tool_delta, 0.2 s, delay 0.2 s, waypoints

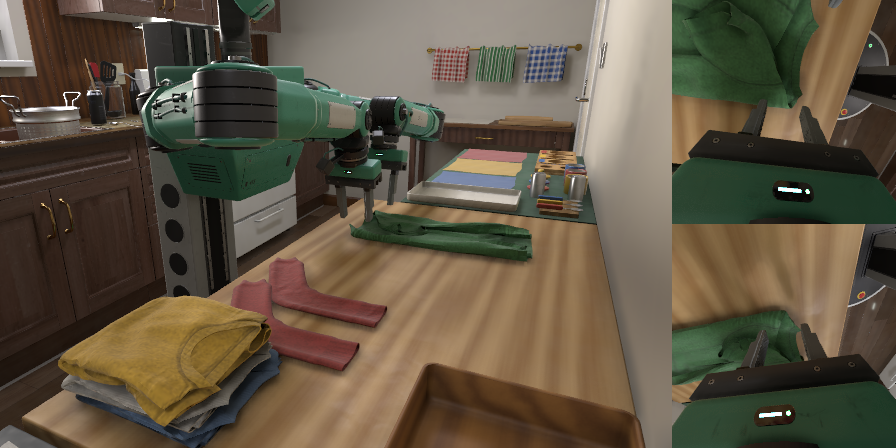R 42 297 964, 8 98 17, -90 0 44, 49. L 103 299 1089, -8 98 -17, -90 0 43, 49. Base. Camera 352, 0 32 95, 100 1 0

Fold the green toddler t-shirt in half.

R503499525500500500497 L498501525500500500497 B500500500
